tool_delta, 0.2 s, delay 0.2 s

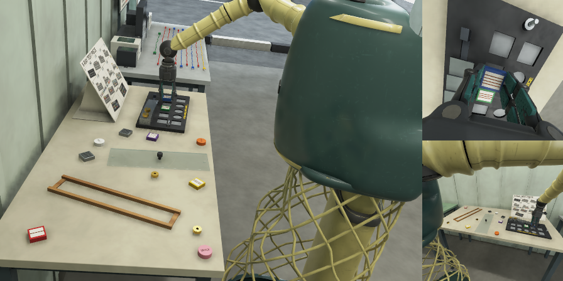R -120 770 1816, 6 100 -6, 100 -6 -1, 43. Base. Camera 835, 6 48 87, 99 -13 0

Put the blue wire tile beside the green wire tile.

R500501515500500500488 B500500500
